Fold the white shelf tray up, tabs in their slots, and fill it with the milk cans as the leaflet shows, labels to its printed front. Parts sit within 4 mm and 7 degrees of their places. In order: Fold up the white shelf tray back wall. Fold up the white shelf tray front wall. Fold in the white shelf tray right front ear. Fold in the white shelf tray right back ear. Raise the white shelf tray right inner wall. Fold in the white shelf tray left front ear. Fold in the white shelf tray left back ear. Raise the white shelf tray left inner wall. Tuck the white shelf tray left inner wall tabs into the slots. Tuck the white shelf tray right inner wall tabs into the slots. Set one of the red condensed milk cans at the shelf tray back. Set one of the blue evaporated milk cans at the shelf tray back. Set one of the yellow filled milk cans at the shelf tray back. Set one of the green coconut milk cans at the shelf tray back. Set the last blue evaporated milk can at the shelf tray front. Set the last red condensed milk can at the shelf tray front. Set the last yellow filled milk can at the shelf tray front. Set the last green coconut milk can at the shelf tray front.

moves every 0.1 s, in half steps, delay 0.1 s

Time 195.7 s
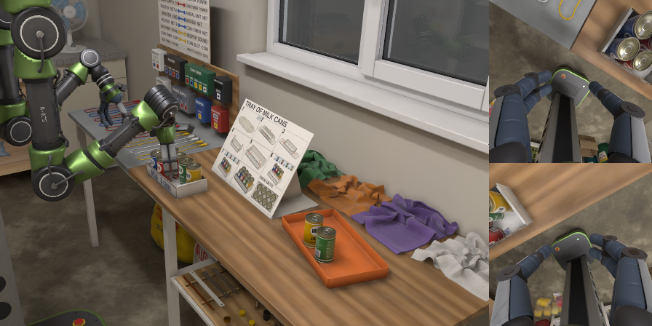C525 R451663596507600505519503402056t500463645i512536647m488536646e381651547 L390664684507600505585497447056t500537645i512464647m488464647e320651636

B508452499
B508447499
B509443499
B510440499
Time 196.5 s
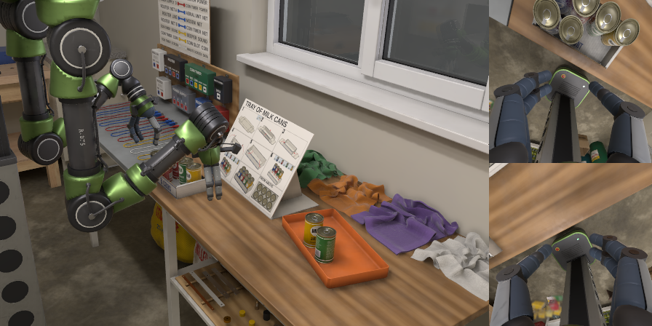C525 R487663557507600505518503402056t500463645i512536647m488536646e417651508 L427664646507600504584497447056t500537645i512464647m488464647e356651598

B512430499
B511430499
B510432499
B510434499
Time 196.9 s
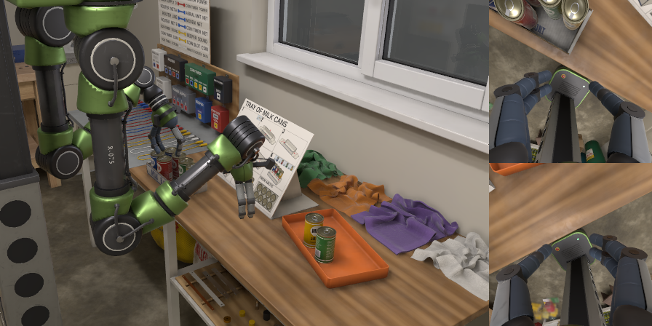C525 R508664534507600505518503402056t500463645i512536647m488536646e438651486 L448664623507600505584497446056t500537645i512464647m488464647e377651576

B510436499
B510439499
B509443499
B509448499
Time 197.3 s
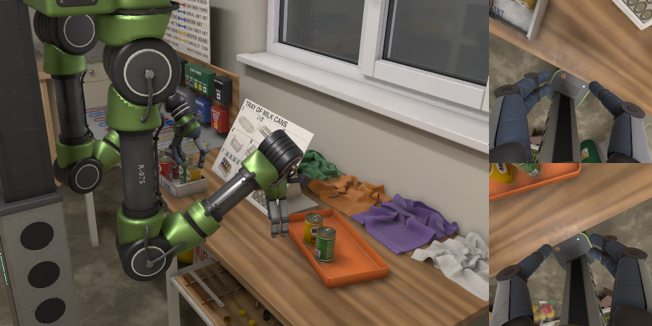C525 R527664513507600505518504402056t500463645i512536647m488536646e456651466 L467663603507600505584497446056t500537645i512464647m488464647e396651556

B508452499
B507458499
B505464500
B505470500
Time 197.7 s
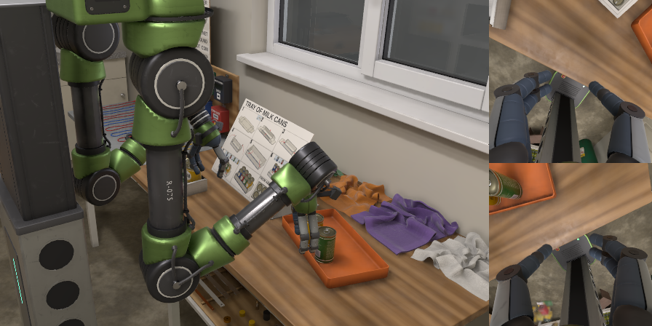C525 R540664499507600505518504402056t500463645i512536647m488536646e469651451 L480663588507600505584497446056t500537645i512464647m488464647e409651542

B504476499
B503483499
B501490500
hold
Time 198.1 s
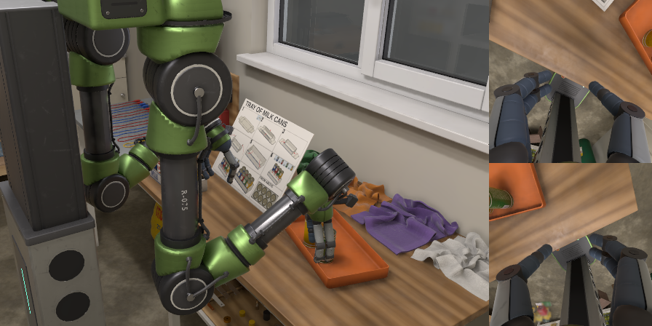C525 R545664493507600505517504402056t500463645i512536647m488536646e474651445 L486663582507600505584497446056t500537645i512464647m488464647e415651536

hold
R500502533498488500500t500498501i500501500m500501501
R505508565498474500500
R514514602496460501500t500499500
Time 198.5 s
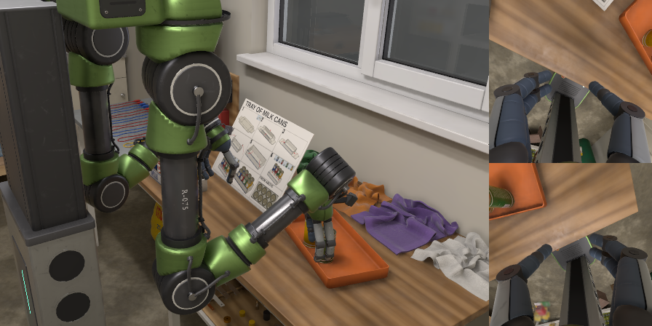C525 R545664498506600504523503403058t500462646i512537647m488537647e477651446 L485664583507600504584497446056t500537645i512464647m488464647e414651536

R517518625496452501500
R517518642494448501500
R515518653496448501500
R512518657497450503500
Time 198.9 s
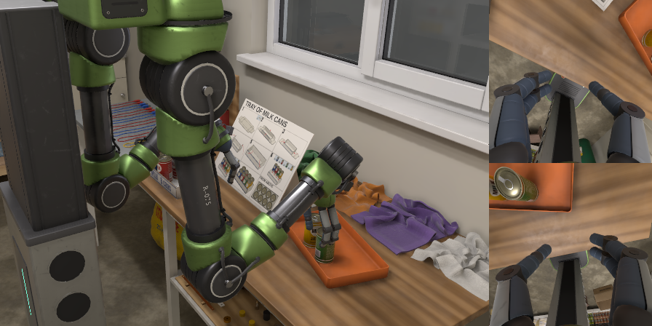C525 R549667519505600502549500413058t500462645i512537647m488537647e492649457 L486664583507600505584497446056t500537645i512464647m488464647e415651536

R512518657497452503500
R514518657497454503500
R516518654499456502500
R516518644499460504500
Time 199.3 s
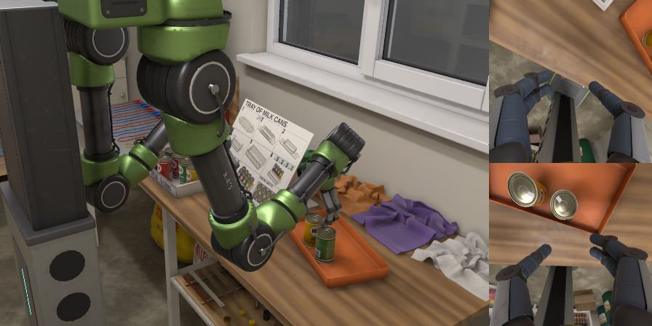C525 R551671546502600500571498429058t500462645i512537647m488537647e505643474 L486664583507600505584497446056t500537645i512464647m488464647e414651536

R514516630501464504500
R511512606500472502500
R507508583500480502500
R504504551500488500500
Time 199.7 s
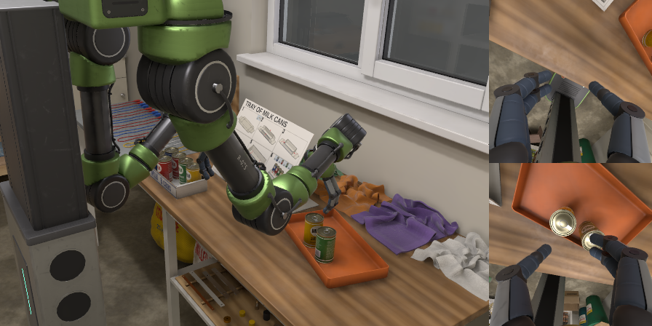C525 R553674565500600499582499443058t500462645i512537647m488537647e514633490 L486664583507600504584497446056t500537645i512464647m488464647e414651536

hold
hold
hold
hold
hold
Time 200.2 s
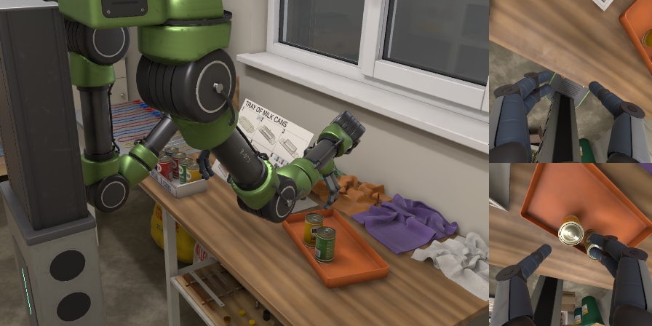C525 R554674569500600499584499445058t500462645i512537647m488537647e515631492 L485664583507600504584497446056t500537645i512464647m488464647e414651536

hold
R501500498
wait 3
R498514500500498500500
R498530500
R497544503500496500500
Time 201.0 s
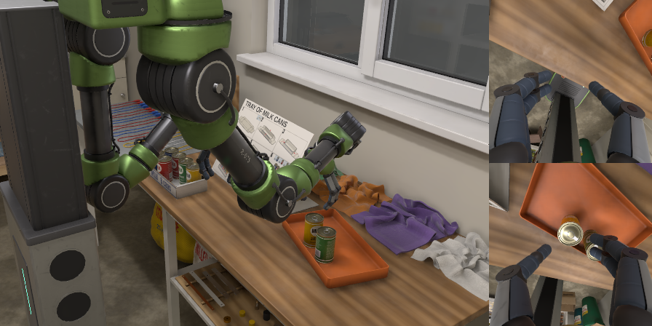C525 R554675569500600499584499446058t500462645i512537647m488537647e515631492 L485664583507600504584497446056t500537645i512464647m488464647e414651536

R497550503
R498552500
R498550499502498500500
R499544496
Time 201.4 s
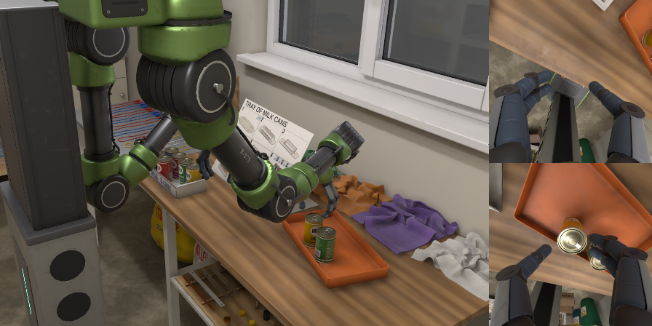C525 R554684569500600499585499447058t500462645i512537647m488537647e515631492 L485664583507600504584497446056t500537645i512464647m488464647e414651536

R500536498
R500522498
hold
hold
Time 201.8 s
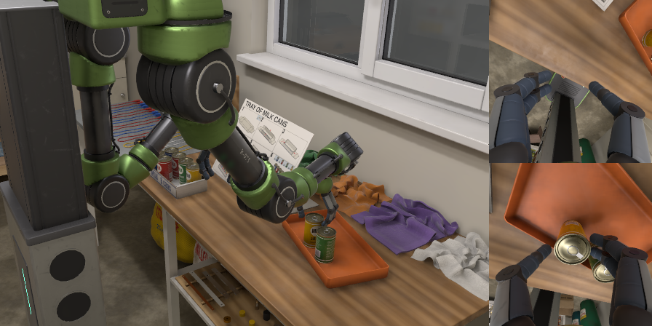C525 R554689569500600500585500447058t500462645i512537647m488537647e515631492 L485664583507600504584497446056t500537645i512464647m488464647e414651536

hold
hold
Rt500504500i500496500m500496500 Lt500502501i500498500m500499500
Rt500508500i500493500m500493500
Rt500505499i500496499m500496499 Lt500501500i500499500
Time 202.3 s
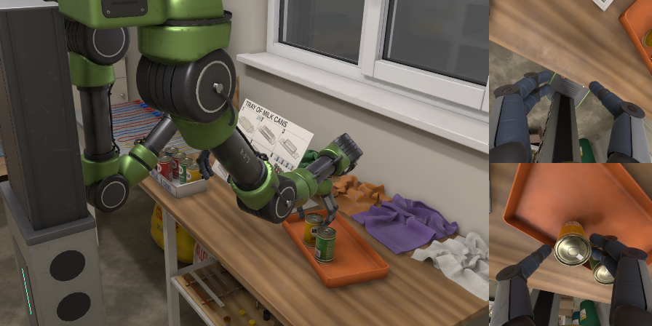C525 R554690569500600500585500447053t500465645i512534647m488535647e515631492 L485664583507600504584497446058t500538646i512463647m488463647e414651536

Rt500510498i500493499m500492498
Rt500514496i500489497m500488497
Rt500515497i500489498m500487498
R500492498t500517496i500486497m500485497
R500470498502500500500
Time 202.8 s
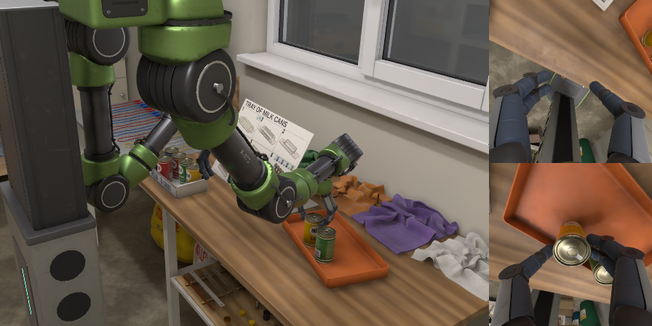C525 R554690569500600500585500447046t500469645i512531646m488533646e515631492 L485664583507600504584497446058t500538645i512463647m488463647e414651536

R500440498503500497500m500485497 L503500495500502500500
R498402499509500494500 L529502485500510502500
R498374492511502493500 L563506471500518502500
R499368469511516495500 L599512456501528504500
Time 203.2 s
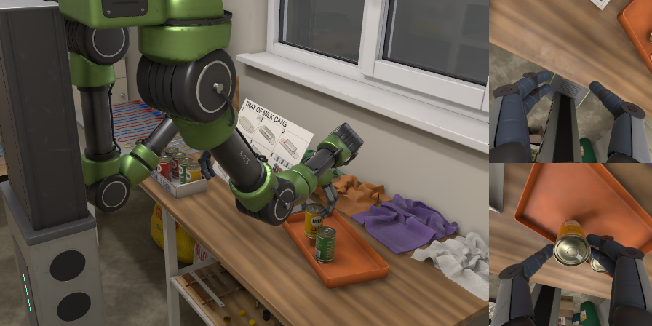C525 R554676569503600504585500447046t500469645i512531646m488533646e514632491 L489664581506600504581497442058t500538645i512463647m488463647e416651538

R504380439506532499500 L626516443501534504500
R509420397500558502500 L643518435499536504500
R513458361497578507500 L650518432499534502500
R513486339494594510500 L654518429497532503500
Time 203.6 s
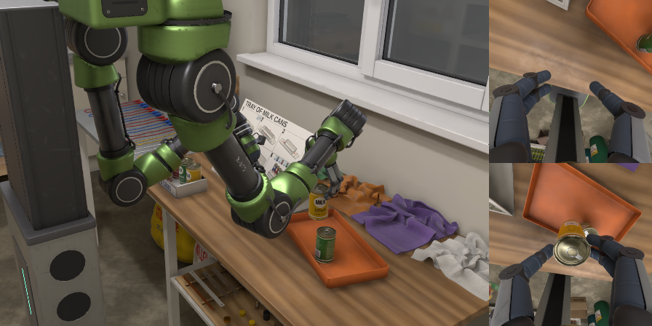C525 R555661556504600505567501426046t500469645i512531646m488533646e510639481 L512667572504600503569500427058t500538645i512463647m488463647e429650545

R513496330492600510500 L654518429499528502500
R513498328494604508500 L654518431497526503500
R513500330495606505500 L653518433497524503500
R512500341499604502500 L643516437496520501500
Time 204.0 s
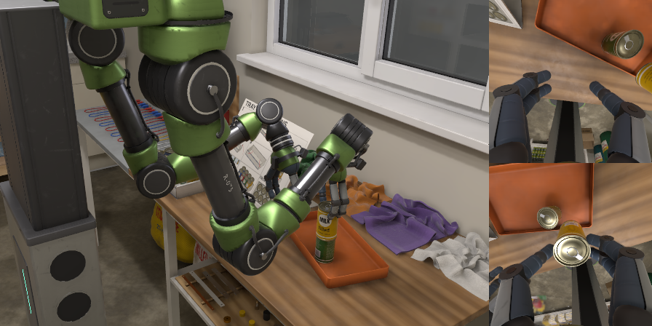C525 R558661527500600501515500401046t500469645i512531646m488533646e500647463 L537671560501600501557500417058t500538645i512463647m488463647e449645549

R511500354498596500500 L630514443498518500500
R508500379498580500500 L608512452498512500500
R507500406498564499500 L584508464498510500500
R503500444498540499500 L550506478
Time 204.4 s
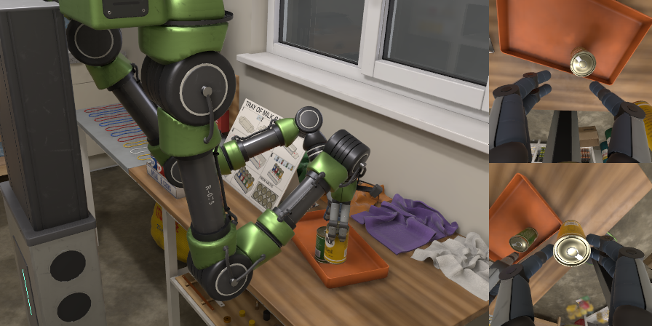C525 R559661506500600501466500406046t500469645i512531646m488533646e489650453 L557673551500600500549500413058t500538645i512463647m488463647e466637549

R500498473 L524502490
hold
R498498499
hold
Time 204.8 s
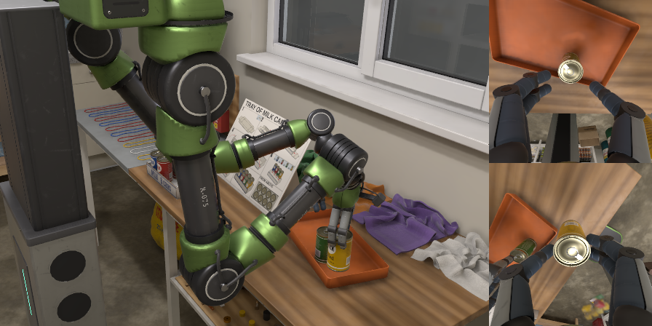C525 R560661502500600500458500409046t500469645i512531646m488533646e487650451 L560674550500600500548500412058t500538645i512463647m488463647e469635549

hold
hold
hold
R496496501
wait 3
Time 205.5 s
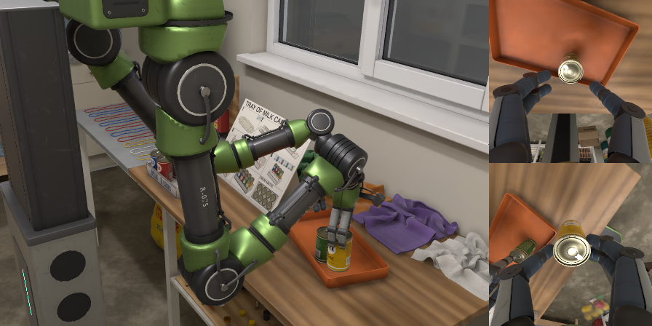C525 R560661502500600500458500409046t500469645i512531646m488533646e487650451 L560674550500600500548500412058t500538645i512463647m488463647e468635549

L498514499
R498498500 L498528499
L495544497
L495550497
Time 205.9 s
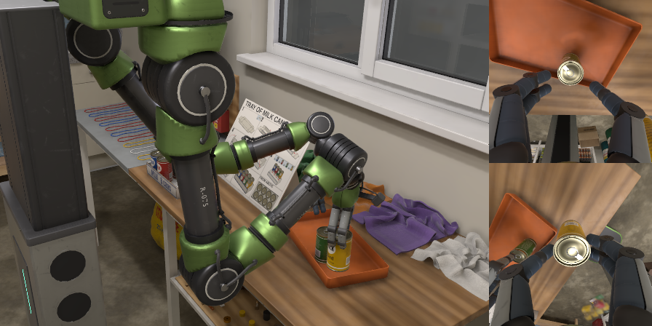C525 R560661502500600500458500409046t500469645i512531646m488533646e487650452 L560678550500600500548500412058t500538645i512463647m488463647e468636549

L496552499
L498550499
L498544500
L498534500
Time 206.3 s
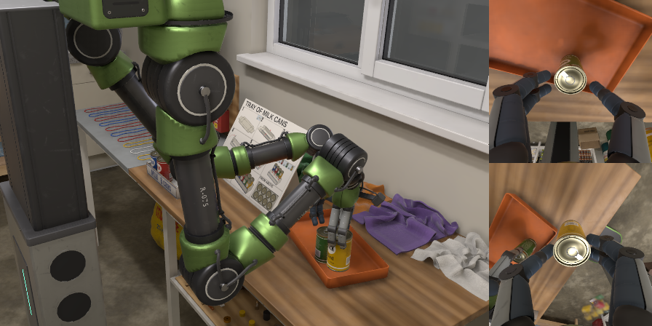C525 R560661502500600500458500409046t500469645i512531646m488533646e487650452 L560686550500600500548500412058t500538645i512463647m488463647e467637549

L498522500
hold
hold
hold
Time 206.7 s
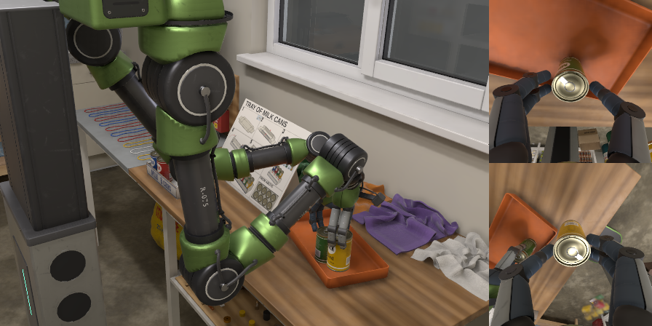C525 R560661502500600500458500409046t500469645i512531646m488533646e487650452 L560689550500600500548500412058t500538645i512463647m488463647e467637549

hold
Lt500492500i500508500m500509500
Lt500498500i500502500m500502500
Lt500492499i500506499m500506499
Lt500501500i500505500m500501500
Lm500501500
Lt500497500i500502500m500503500
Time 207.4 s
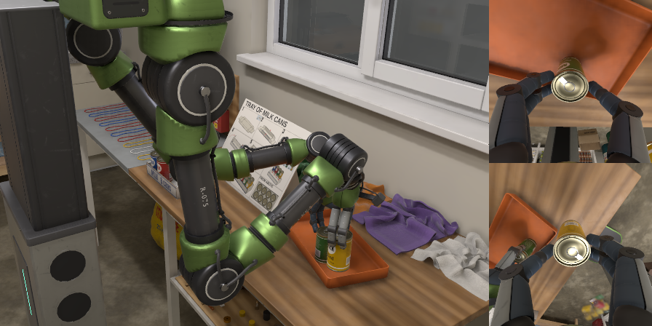C525 R560661502500600500458500409046t500469645i512531646m488533646e487650452 L560689550500600500548500412050t500535645i512469647m488467647e467637549

Lt500488498i500505499m500508499
Lt500481495i500510497m500512497
L498484499t500481495i500512497m500513497
L498456499i500514497m500515497
L498418499501500498500
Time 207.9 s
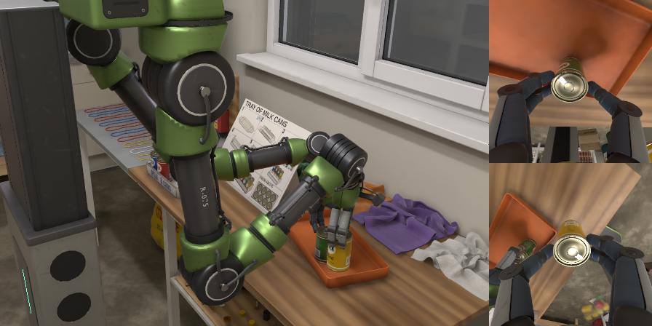C525 R560662502500600500458500409046t500469645i512531646m488533646e487650452 L560688550500600500548500412046t500532645i512468646m488468647e467637549

L498384500501500494500
L491368504502508481500
L480370511505524462500
L467400518515542441500
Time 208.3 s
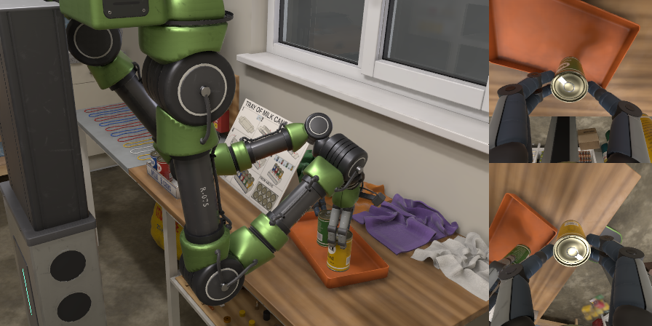C525 R560662502500600500458500409046t500469645i512531646m488533646e487650452 L560670550506600500546497411046t500532645i512469647m488468647e465638549

L457442527524558429500
L452476532538568425500
L449494537549572431500
L448500539561574438500
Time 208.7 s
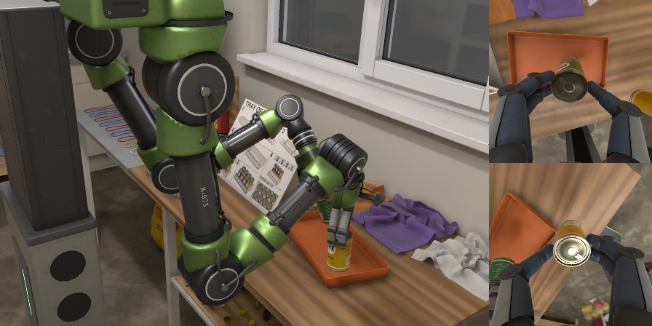C525 R560661502500600500458500409046t500469645i512531646m488533646e487650452 L555661555545589506514500401046t500532645i512469647m488468647e447646548

L446502541572574450500
L444502542582574464500
L445502544589570477500
L443502546593568493500
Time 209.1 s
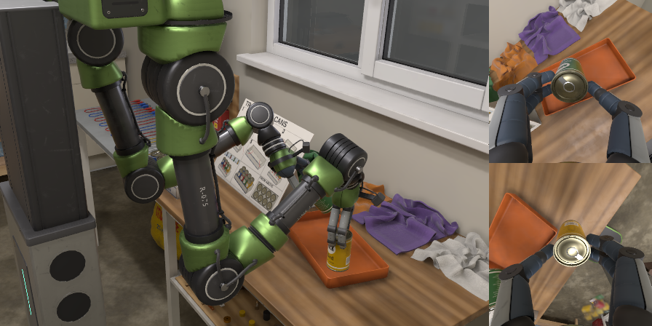C525 R560661502500600500458500409046t500469645i512531646m488533646e487650452 L547661562572568513478541411046t500532645i512469647m488468647e433649545

L443500546596566506500
L441500547596564516500
L442500549598562522500
L442498551597560528500
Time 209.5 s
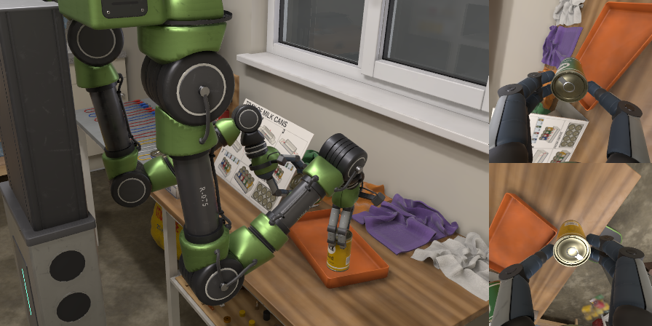C525 R560661502500600500458500409046t500469645i512531646m488533646e487650452 L537661570578560519451577459046t500532645i512469647m488468647e427650542

L442498549598560530500
L442498549595560535500
L444498548594560540500
L444498550587562547500
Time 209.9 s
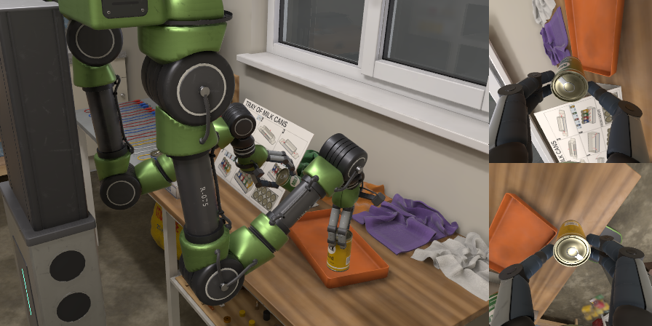C525 R560661502500600500458500409046t500469645i512531646m488533646e487650452 L528661579575561526434572522046t500532645i512469647m488468647e421651540

L446498550581564555500
L448496549569566566500
L450496549557568575500
L454494548540570581500
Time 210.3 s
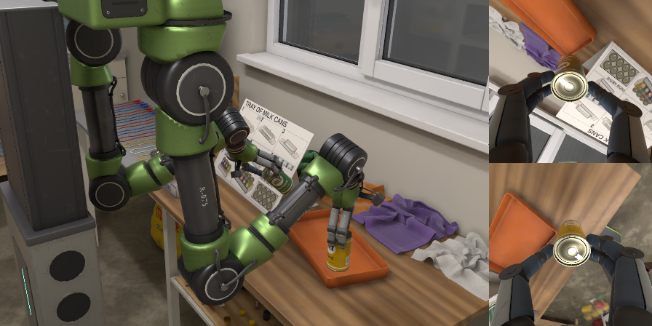C525 R560661502500600500458500409046t500469645i512531646m488533646e487650452 L519661587564571528436529571046t500532645i512469647m488468647e418651539

L459496545520568586500
L466496539500564586500
L472494531483556584500
L479494525476546573500
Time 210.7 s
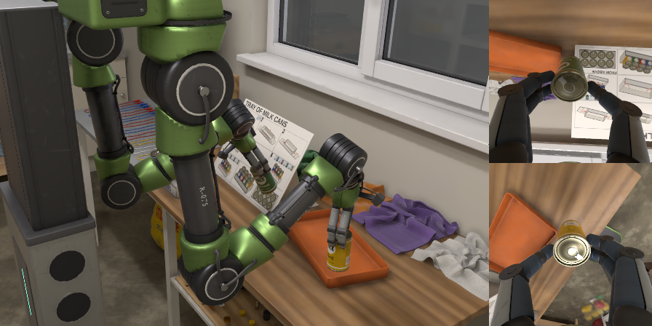C525 R560661502500600500458500409046t500469645i512531646m488533646e487650452 L512662594533593517463496593046t500532645i512469647m488468647e430650544

L482494521475538559500
L487496513481528541500
L489496507489516523500
L494496501
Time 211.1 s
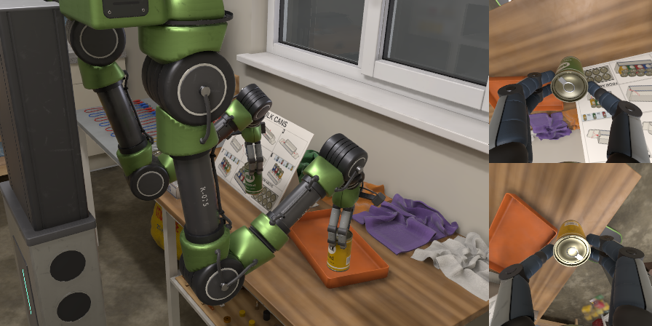C525 R560662503500600500458500409046t500469645i512531646m488533646e487650452 L509662598503600501485499599046t500532645i512469647m488468647e441647549

hold
hold
hold
hold
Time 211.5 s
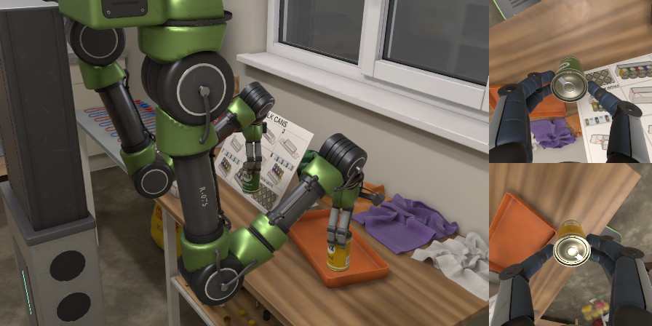C525 R560661502500600500458500409046t500469645i512531646m488533646e487650452 L509661598500600500486500599046t500532645i512469647m488468647e442647550

hold
B500501500
B499506500
B498513500
B497521500
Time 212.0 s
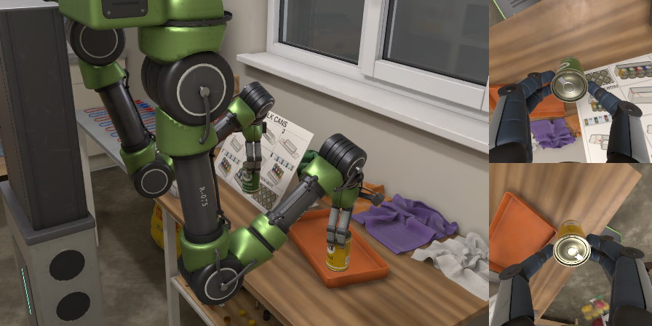C525 R559662504500600500458500409046t500469645i512531646m488533646e485650453 L508661599500600500486500599046t500532645i512469647m488468647e440647552

B496528500
B494535501
B493541501
B493547500
